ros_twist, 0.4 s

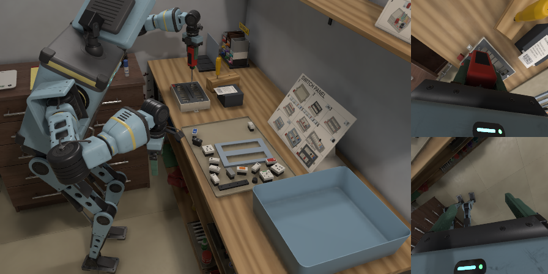R 400 -335 193, 0 0 -100, 0 -100 0, 110. L 461 545 217, 0 2 -100, 77 -64 -1, 42. Base. Camera 581 -1320 1027, -1 81 -59, 100 4 4

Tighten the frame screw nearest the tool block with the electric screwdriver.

right_twist: {linear: {x: 0.000, y: 0.000, z: 0.000}, angular: {x: 0.00, y: 0.00, z: 0.00}}
right_gripper: {position: 0.110}
left_twist: {linear: {x: 0.000, y: 0.000, z: 0.000}, angular: {x: 0.00, y: 0.00, z: 0.00}}
left_gripper: {position: 0.032}
cmd_vel: {linear: {x: 0.000, y: 0.000}, angular: {z: 0.000}}
